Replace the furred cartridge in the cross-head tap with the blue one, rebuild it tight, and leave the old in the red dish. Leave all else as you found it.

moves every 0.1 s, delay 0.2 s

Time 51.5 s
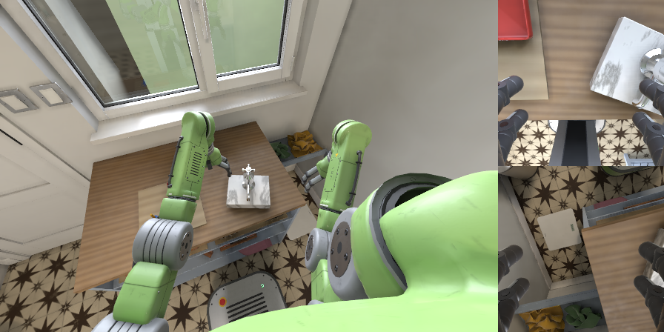C553 R565650342500600500400500493104t518440647i518560647m482560647r482440647e546615272 L462650349500600500595500533104t518560647i518440647m482440647r482560647e454604274

R455495516500515501500t500505500i500489500m500489500r500511500 L479502482t500495500i500511500m500511500r500489500
R456495516501515501500t500507500i500489500m500489500r500511500 L478503482500500500500t500493500i500511500m500511500r500489500
R455494517501516501500t500508500i500489500m500489500r500511500 L478503481t500492500i500511500m500511500r500489500
R455493516501516501500t500509500i500489500m500489500r500511500 L478503481t500491500i500512500m500512500r500488500
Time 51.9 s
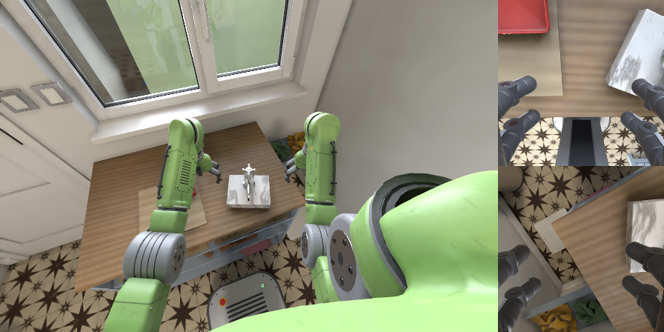C553 R546648349501600500401501515084t518447647i518547647m482547647r482453647e544613277 L454651342500600501595500533084t518553647i518454647m482454647r482546647e451606267

R455493516501515501500t500509500i500488500m500488500r500512500 L477503481t500491500i500512500m500512500r500488500
R455494516501515501500t500509500i500488500m500488500r500512500 L477502481t500491500i500512500m500512500r500488500
R455495517500515501500t500508500i500488500m500488500r500512500 L478502481t500492500i500512500m500512500r500488500e494506487
R455495516500515501500t500510500i500488500m500488500r500512500 L480502483t500489500i500512500m500512500r500488500e495507489
